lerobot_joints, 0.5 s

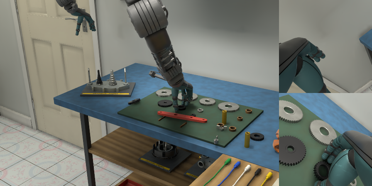R joints -17 52 -41 97 -12 -21 59, 300 -297 824, 0 0 -100, 96 29 0, 48, tips 15 15 124, 24 78 125, 7 78 125, -10 40 66. L joints -9 104 -56 120 -26 -29 130, 299 490 1012, 1 0 -100, -99 -17 -1, 96, tips 15 12 123, 21 -106 124, 4 -106 125, -13 -107 122. Torso joints 602. Base. Camera -648 -1366 1473, 53 76 -38, 81 -59 -5
{"right_j1.pos": -16.9, "right_j2.pos": 52.3, "right_j3.pos": -40.8, "right_j4.pos": 97.1, "right_j5.pos": -11.9, "right_j6.pos": -20.8, "right_j7.pos": 58.6, "right_grip.pos": 51, "right_thumb_x.pos": 15.2, "right_thumb_y.pos": 14.6, "right_thumb_z.pos": 123.9, "right_index_x.pos": 23.7, "right_index_y.pos": 78.1, "right_index_z.pos": 125.3, "right_middle_x.pos": 6.6, "right_middle_y.pos": 78.0, "right_middle_z.pos": 125.0, "right_ring_x.pos": -9.8, "right_ring_y.pos": 40.4, "right_ring_z.pos": 65.8, "left_j1.pos": -9.4, "left_j2.pos": 103.8, "left_j3.pos": -56.2, "left_j4.pos": 120.2, "left_j5.pos": -26.1, "left_j6.pos": -29.2, "left_j7.pos": 130.1, "left_grip.pos": 100, "left_thumb_x.pos": 15.1, "left_thumb_y.pos": 12.0, "left_thumb_z.pos": 123.1, "left_index_x.pos": 21.1, "left_index_y.pos": -105.7, "left_index_z.pos": 124.2, "left_middle_x.pos": 4.0, "left_middle_y.pos": -106.2, "left_middle_z.pos": 125.3, "left_ring_x.pos": -12.5, "left_ring_y.pos": -106.9, "left_ring_z.pos": 121.5, "t1.pos": 602.3, "forward.pos": 0.0, "left.pos": 0.0, "turn_left.pos": 0.0}

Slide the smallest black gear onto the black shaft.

{"right_j1.pos": -16.8, "right_j2.pos": 52.3, "right_j3.pos": -41.0, "right_j4.pos": 96.9, "right_j5.pos": -11.7, "right_j6.pos": -21.0, "right_j7.pos": 58.5, "right_grip.pos": 37, "right_thumb_x.pos": 15.3, "right_thumb_y.pos": 21.8, "right_thumb_z.pos": 124.0, "right_index_x.pos": 23.9, "right_index_y.pos": 71.3, "right_index_z.pos": 125.4, "right_middle_x.pos": 6.6, "right_middle_y.pos": 70.4, "right_middle_z.pos": 125.1, "right_ring_x.pos": -9.9, "right_ring_y.pos": 40.8, "right_ring_z.pos": 65.6, "left_j1.pos": -9.4, "left_j2.pos": 103.9, "left_j3.pos": -56.4, "left_j4.pos": 120.3, "left_j5.pos": -26.3, "left_j6.pos": -29.3, "left_j7.pos": 130.3, "left_grip.pos": 100, "left_thumb_x.pos": 15.0, "left_thumb_y.pos": 12.0, "left_thumb_z.pos": 123.1, "left_index_x.pos": 21.1, "left_index_y.pos": -105.6, "left_index_z.pos": 124.2, "left_middle_x.pos": 4.0, "left_middle_y.pos": -106.2, "left_middle_z.pos": 125.3, "left_ring_x.pos": -12.6, "left_ring_y.pos": -106.9, "left_ring_z.pos": 121.5, "t1.pos": 602.0, "forward.pos": -0.1, "left.pos": 0.1, "turn_left.pos": 0.0}
